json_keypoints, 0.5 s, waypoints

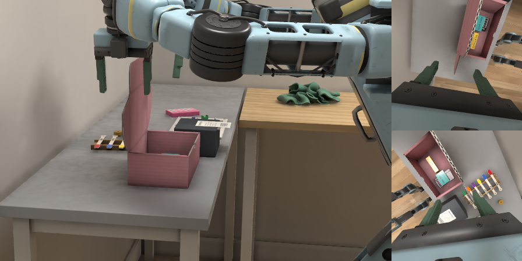R 566 -118 1003, 8 17 -98, 94 -34 2, 74. L 598 136 1006, 0 -16 -99, -100 -1 0, 84. Base. Camera 284 1466 1250, 12 -96 -24, -99 -13 2
{"right": {"points": [556.1, -138.6, 1120.4, 521.7, -102.0, 1001.8, 609.9, -133.6, 1003.5]}, "left": {"points": [598.3, 155.5, 1124.0, 546.6, 135.6, 1005.6, 650.3, 136.2, 1005.6]}, "base": [0.0, 0.0, 0.000]}

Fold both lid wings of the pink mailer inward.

{"right": {"points": [596.6, -141.1, 1123.4, 548.5, -122.9, 1005.3, 642.2, -121.9, 1004.5]}, "left": {"points": [598.3, 155.3, 1124.0, 546.6, 135.4, 1005.6, 650.3, 136.1, 1005.6]}, "base": [0.0, -0.1, 0.000]}
